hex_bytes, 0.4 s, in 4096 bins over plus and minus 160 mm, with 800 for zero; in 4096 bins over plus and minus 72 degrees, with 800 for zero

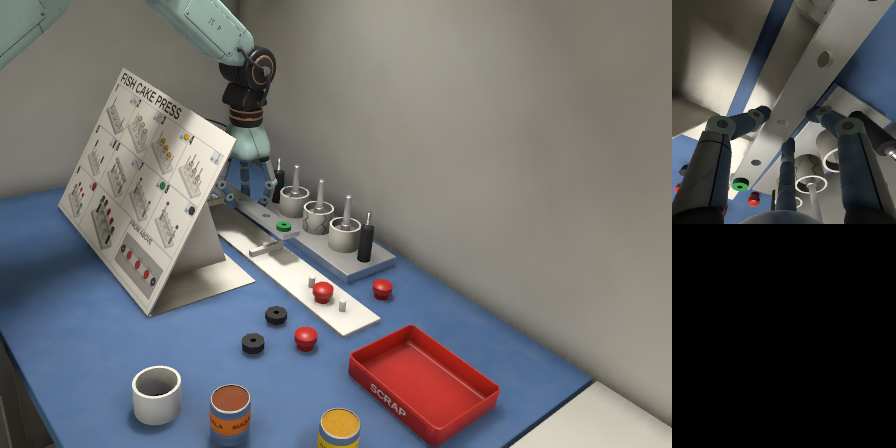R -128 523 1062, 0 100 0, 77 1 64, 45, tips 0 -26 149, 26 21 150, -25 21 150. Base. Camera 595, 4 47 88, 100 -9 0

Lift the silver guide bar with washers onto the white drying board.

8107E99B18007FC80ECA7800800800800800800800800800800800800
